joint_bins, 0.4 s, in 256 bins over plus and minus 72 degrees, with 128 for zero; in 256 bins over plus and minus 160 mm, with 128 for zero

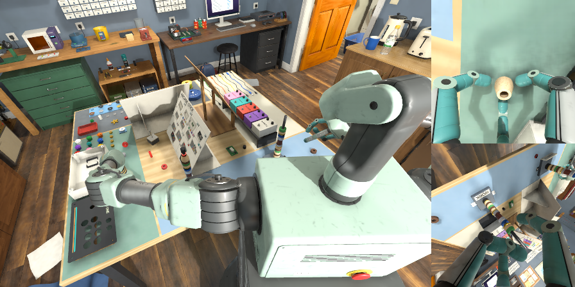R joints 83 65 -84 129 105 -60 14, 436 -158 270, 27 60 -76, 31 69 65, 50, tips 0 28 103, 31 18 147, -31 18 147. L joints 49 71 -76 53 116 -73 -20, 377 671 2, 0 0 -100, -94 33 0, 44, tips 0 31 132, 26 -15 132, -26 -15 132. Torso joints 414. Base. Camera -177 203 857, 71 4 -70, 0 -100 -5

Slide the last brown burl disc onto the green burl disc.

128 128 128 128 128 128 128 90 128 128 128 128 128 128 128 128 128 128 128 128 128 128 128 128 58 128 122 128 123 131 128 133 131 128 128 128 128 128
